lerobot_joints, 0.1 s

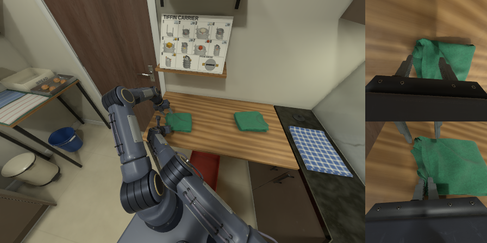R joints -73 103 -30 35 -32 39 66, 473 406 25, 76 19 -62, 42 -88 24, 8. L joints 41 48 16 65 -9 53 -5, 572 462 55, 27 -25 -93, 39 -86 35, 58. Torso joints 549. Base. Head 29 49. Camera 41 41 720, 58 31 -75, 48 -88 0
{"right_j1.pos": -73.5, "right_j2.pos": 102.7, "right_j3.pos": -30.4, "right_j4.pos": 35.1, "right_j5.pos": -32.0, "right_j6.pos": 39.4, "right_j7.pos": 65.8, "right_grip.pos": 7, "left_j1.pos": 41.3, "left_j2.pos": 48.0, "left_j3.pos": 15.6, "left_j4.pos": 64.8, "left_j5.pos": -9.0, "left_j6.pos": 52.5, "left_j7.pos": -4.9, "left_grip.pos": 53, "t1.pos": 548.6, "forward.pos": 0.0, "left.pos": 0.0, "turn_left.pos": 0.0, "pan.pos": 28.7, "tilt.pos": 48.7}

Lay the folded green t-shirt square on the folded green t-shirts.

{"right_j1.pos": -73.4, "right_j2.pos": 102.7, "right_j3.pos": -30.3, "right_j4.pos": 35.1, "right_j5.pos": -32.0, "right_j6.pos": 39.4, "right_j7.pos": 65.8, "right_grip.pos": 7, "left_j1.pos": 37.4, "left_j2.pos": 46.5, "left_j3.pos": 11.5, "left_j4.pos": 67.4, "left_j5.pos": -13.0, "left_j6.pos": 47.9, "left_j7.pos": -0.7, "left_grip.pos": 53, "t1.pos": 548.5, "forward.pos": 0.1, "left.pos": 0.0, "turn_left.pos": 0.0, "pan.pos": 28.8, "tilt.pos": 48.7}
